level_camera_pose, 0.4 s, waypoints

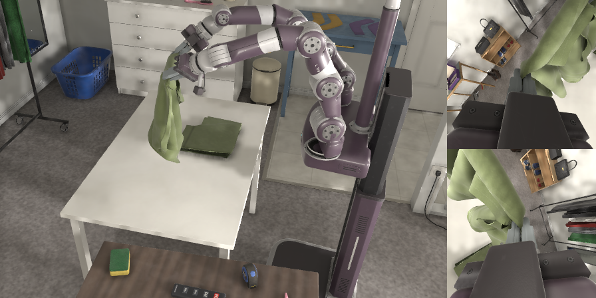R -152 697 1528, -74 66 -12, -66 -68 33, 7. L -162 689 1351, -77 52 38, 64 65 40, 6. Base. Camera 1264, 2 59 81, 100 -3 0
R462674632426566488434432533007 L460672588423552538564565540006 B500500500

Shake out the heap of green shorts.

R462674632425566488435432533004 L460672588423552538564565540008
